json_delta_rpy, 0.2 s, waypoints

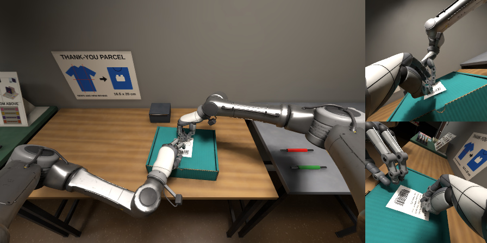R 624 -13 896, -16 8 -98, 26 97 3, 0, tips 18 46 133, 25 57 135, 6 54 133, -11 54 131. L 520 7 931, 68 -36 -64, -66 8 -75, 23, tips 15 -31 134, 26 -70 135, 7 -70 135, -11 -43 71. Base. Head 0 42. Camera 139 0 1444, 74 0 -67, 0 -100 0

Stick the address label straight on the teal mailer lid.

{"right": {"position": {"x": 0.0, "y": -1.0, "z": -2.9}, "rotation": {"roll": -0.1, "pitch": 0.3, "yaw": -0.1}, "thumb": {"thumb_x": 1.0, "thumb_y": 2.9, "thumb_z": -1.0}, "index": {"index_x": -0.2, "index_y": -2.0, "index_z": -0.8}, "middle": {"middle_x": 0.0, "middle_y": 1.0, "middle_z": 0.8}, "ring": {"ring_x": -0.1, "ring_y": 1.7, "ring_z": 0.5}}, "left": {"position": {"x": -11.0, "y": 3.2, "z": 5.2}, "thumb": {"thumb_x": -0.3, "thumb_y": -0.1, "thumb_z": 0.0}, "index": {"index_x": 0.0, "index_y": 0.1, "index_z": 0.0}, "middle": {"middle_x": 0.0, "middle_y": -0.2, "middle_z": 0.1}, "ring": {"ring_x": 0.0, "ring_y": -0.4, "ring_z": -0.2}}, "base": {"forward": 0.1, "left": 0.0, "turn_left": 0.0}}
